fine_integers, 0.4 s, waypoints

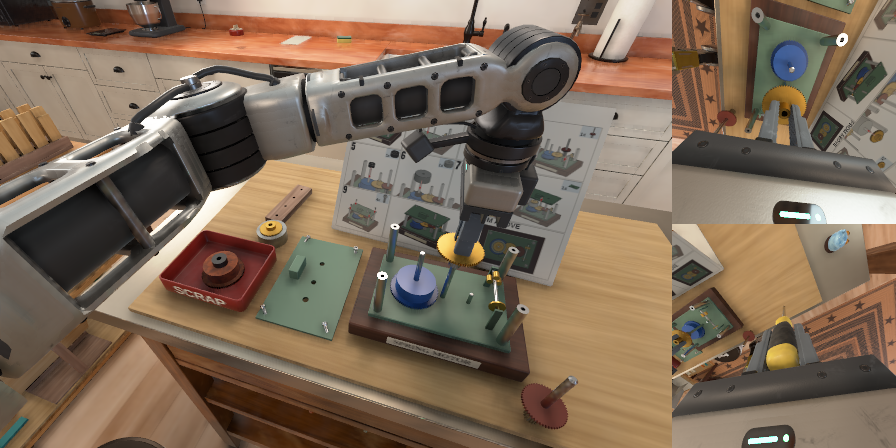R 403 -366 327, 2 -1 -100, -25 -97 1, 29. L 456 -41 174, 0 0 -100, 100 1 0, 15. Base. Head 18 41. Camera 120 26 461, 72 24 -66, 31 -95 0
40291,-36601,32721,31084,-3977,293,2885,45626,-4120,17413,22097,22301,-30,1529,0,0,0,3175,7153

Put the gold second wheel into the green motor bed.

40265,-36593,32764,31083,-3976,298,1892,45643,-4104,15223,22112,22296,-49,40,-2,2,3,3178,7149
